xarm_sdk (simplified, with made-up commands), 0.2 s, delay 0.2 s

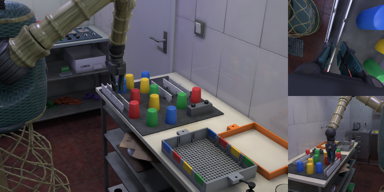R 546 122 80, 0 0 -100, 98 22 0, 18. Base. Camera 227 -1513 841, 25 87 -44, 96 -27 1
arm.set_servo_cartesian([545.7, 121.9, 80.3, 179.8, 0.0, 102.7])
arm.set_gripper_position(136)
base.move(0.0, 0.0, 0.0)

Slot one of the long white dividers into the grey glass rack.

arm.set_servo_cartesian([546.2, 121.0, 49.6, 179.8, 0.0, 102.6])
base.move(0.2, 0.0, 0.0)
